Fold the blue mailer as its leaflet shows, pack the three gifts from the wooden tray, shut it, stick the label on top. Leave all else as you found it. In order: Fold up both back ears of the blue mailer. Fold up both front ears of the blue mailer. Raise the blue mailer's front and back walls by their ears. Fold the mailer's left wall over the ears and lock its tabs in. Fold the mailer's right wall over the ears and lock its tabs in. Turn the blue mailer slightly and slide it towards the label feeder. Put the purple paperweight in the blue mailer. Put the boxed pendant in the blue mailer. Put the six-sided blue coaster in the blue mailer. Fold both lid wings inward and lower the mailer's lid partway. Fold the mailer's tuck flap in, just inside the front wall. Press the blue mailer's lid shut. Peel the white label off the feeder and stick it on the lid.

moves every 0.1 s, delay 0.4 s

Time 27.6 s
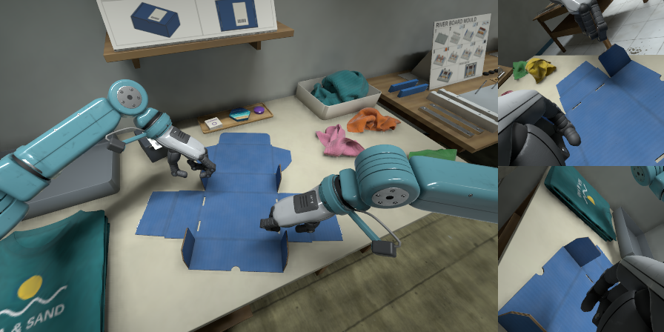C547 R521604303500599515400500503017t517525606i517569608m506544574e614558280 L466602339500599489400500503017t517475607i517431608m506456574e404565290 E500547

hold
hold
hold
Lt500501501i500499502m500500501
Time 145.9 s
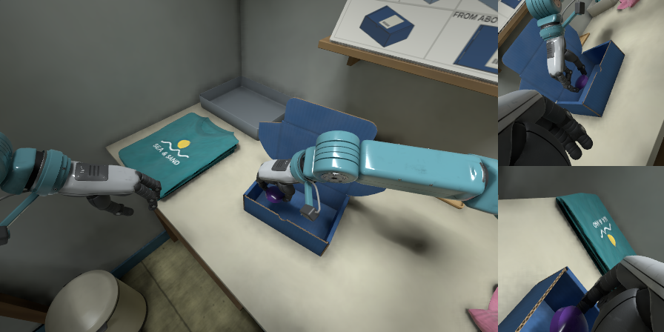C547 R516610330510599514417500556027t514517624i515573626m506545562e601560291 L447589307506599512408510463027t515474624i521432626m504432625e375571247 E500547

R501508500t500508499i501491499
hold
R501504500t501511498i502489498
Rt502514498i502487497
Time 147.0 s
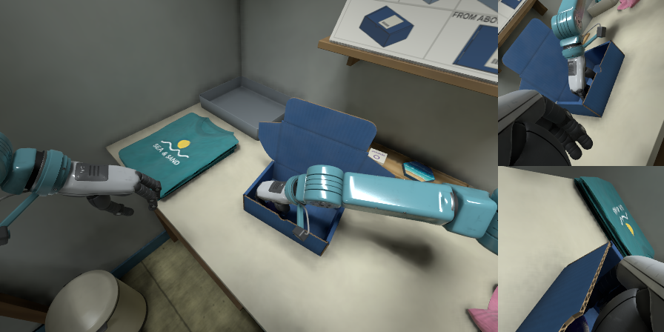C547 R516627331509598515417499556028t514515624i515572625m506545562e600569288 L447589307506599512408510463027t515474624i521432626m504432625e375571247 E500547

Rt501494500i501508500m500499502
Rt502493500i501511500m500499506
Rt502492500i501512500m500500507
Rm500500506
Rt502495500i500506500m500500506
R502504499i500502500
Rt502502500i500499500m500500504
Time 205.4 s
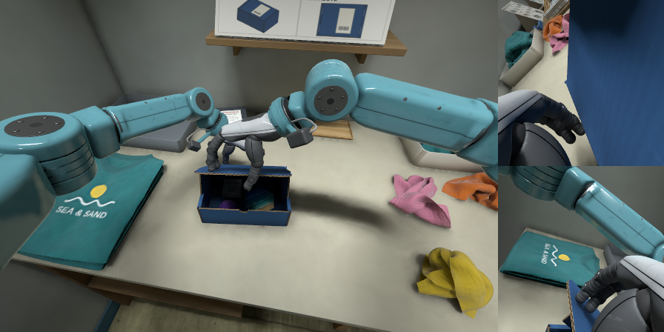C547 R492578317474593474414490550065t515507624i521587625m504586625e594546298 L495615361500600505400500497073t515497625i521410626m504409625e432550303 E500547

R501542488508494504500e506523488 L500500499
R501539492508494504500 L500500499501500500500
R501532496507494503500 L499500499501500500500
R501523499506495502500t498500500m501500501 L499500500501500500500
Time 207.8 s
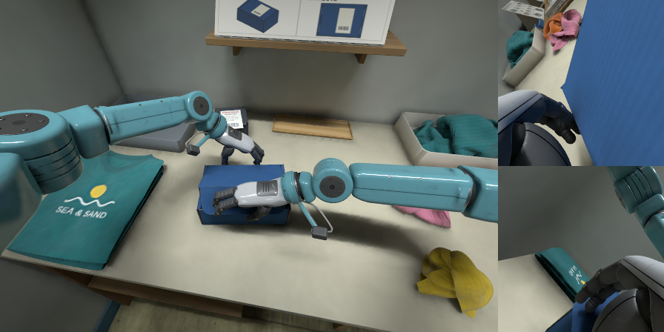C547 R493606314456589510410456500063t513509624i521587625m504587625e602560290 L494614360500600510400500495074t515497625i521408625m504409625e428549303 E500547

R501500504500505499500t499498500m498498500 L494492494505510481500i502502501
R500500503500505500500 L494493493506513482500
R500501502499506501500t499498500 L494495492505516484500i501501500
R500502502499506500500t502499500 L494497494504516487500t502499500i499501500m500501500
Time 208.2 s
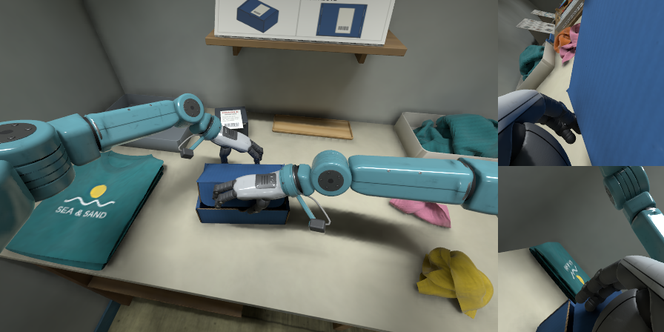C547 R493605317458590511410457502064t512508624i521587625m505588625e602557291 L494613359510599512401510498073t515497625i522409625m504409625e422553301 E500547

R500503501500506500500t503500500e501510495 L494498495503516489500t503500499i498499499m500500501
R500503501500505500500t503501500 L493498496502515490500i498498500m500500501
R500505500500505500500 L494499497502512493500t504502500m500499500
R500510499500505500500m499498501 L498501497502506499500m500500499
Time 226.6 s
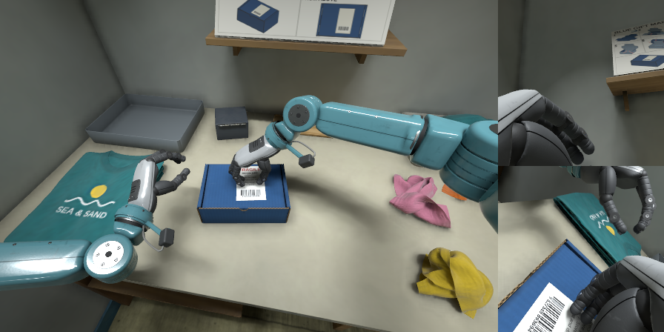C547 R501607338500600500400500500030t515524624i521569625m504569625e585551301 L461590335549542577539568438015t515468624i521439625m504438625e380566265 E500547

hold
hold
hold
R499494500t502497500i500504500m500504500e500493501
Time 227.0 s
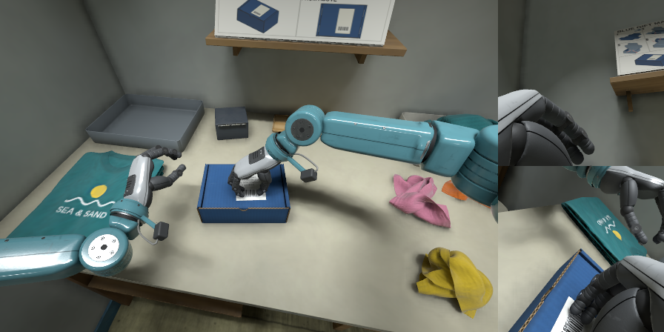C547 R501609331500600500400500500030t514524624i521569625m504569625e588552300 L458589337549542577539568438015t515468624i521439625m504438625e379565264 E500547

R501483500t502491500i500509500m500510500
R513472502
R528469503501501500500t500495500m500505500
R540473505503502500500
R547481505503502500500t499500500m500499500
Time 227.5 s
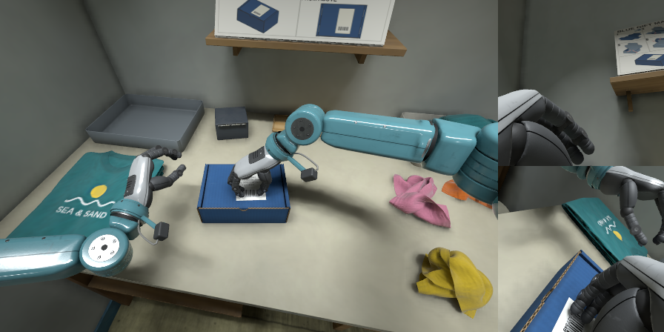C547 R501607331500600500400500500034t515523624i521571625m504571625e588551300 L458589337549542577539568438015t515468624i521439625m504438625e379565264 E500547

R550486505503503500500e536491478
R550489505504503499500e535491476
R546490504504503499500e529494477 Le500498503
R539491504503502500500e523497480
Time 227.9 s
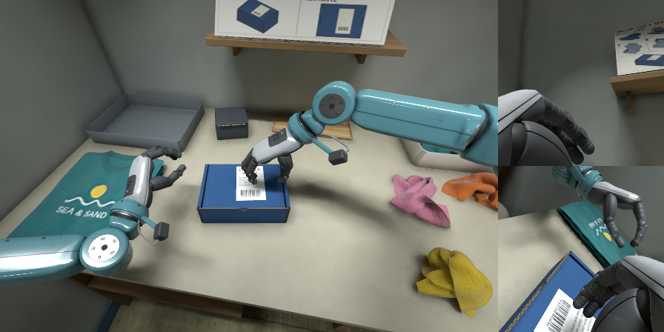C547 R514596332500600503400500502047t516516624i521578625m504579625e596545297 L458589337549542577539568438015t515468624i521439625m504438625e379565264 E500547

R529493503
R519495502501501500500
R509498502
R503499501
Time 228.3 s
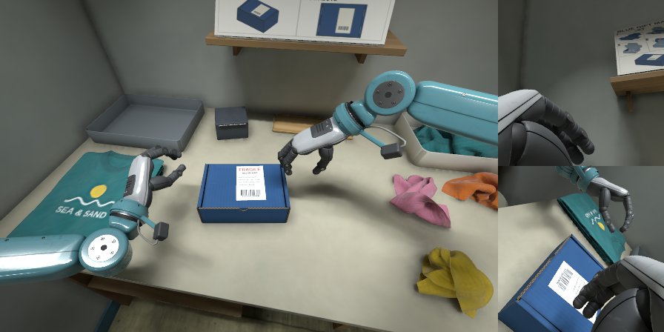C547 R534591334500600509400500506047t515516624i521578625m504578625e611542287 L458589337549542577539568438015t515468624i521439625m504438625e379565264 E500547

hold
hold
Lt500506500i500494500m500494500
Lt500512500i500488500m500488500
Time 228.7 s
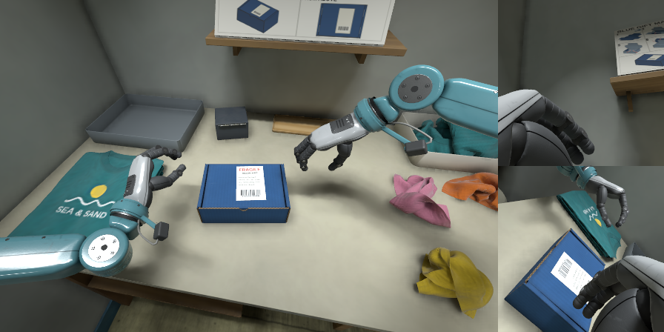C547 R541589335500599510400499507047t515516624i521578625m504578625e616541282 L458589337549542577539568438015t515468624i521439625m504438625e379565265 E500547

Lt500515500i500485500m500485500
hold
hold
hold
hold
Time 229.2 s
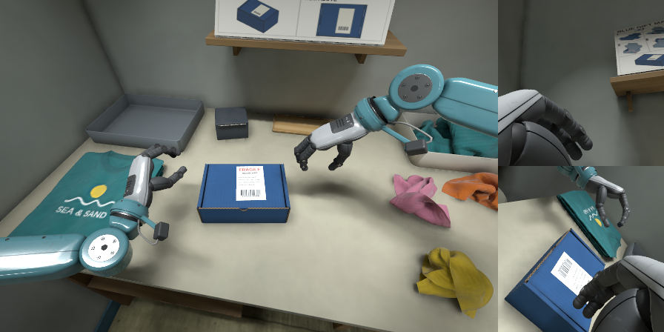C547 R541589335500599510400500507047t515516624i521578625m504578625e616541283 L458589337549542577539568438030t515476625i521430625m504430625e379565265 E500547

hold
hold
hold
hold
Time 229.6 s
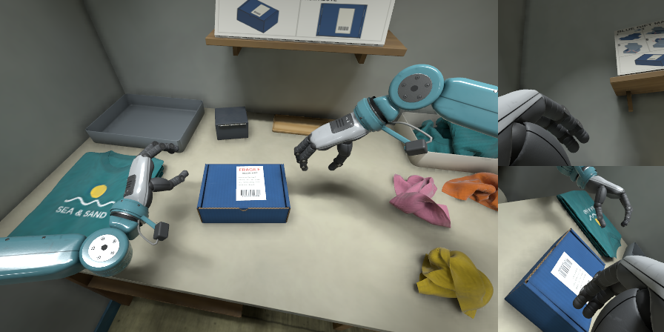C547 R541589335500599510400500507047t515516624i521578625m504578625e616541283 L458589337549542577539568438046t515484624i521423625m504422625e379565265 E500547

hold
hold
hold
hold
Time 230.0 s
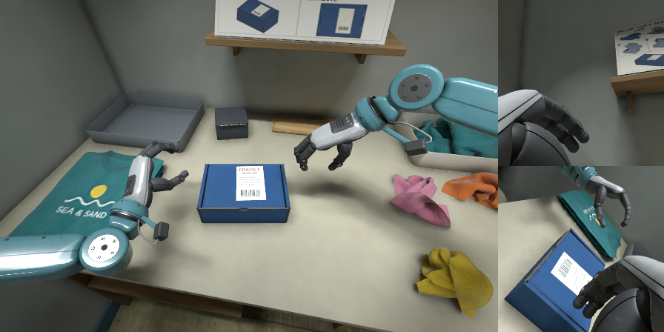C547 R541589335500599510400500507047t515516624i521578625m504578625e616541283 L458589337549542577539568438046t515484624i521422625m504422625e379565265 E500547

hold
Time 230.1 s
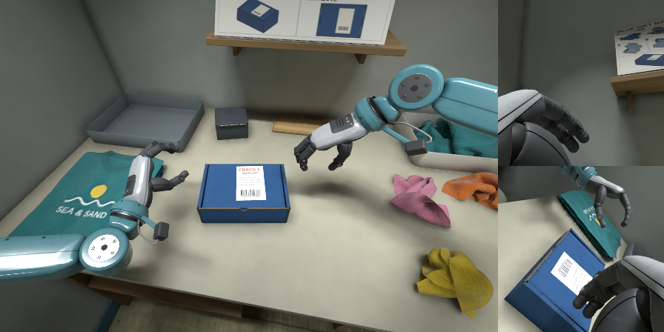C547 R541589335500599510400500507047t515516624i521578625m504578625e616541283 L458589337549542577539568438046t515484624i521422625m504422625e379565265 E500547

hold
hold
hold
hold
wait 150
done
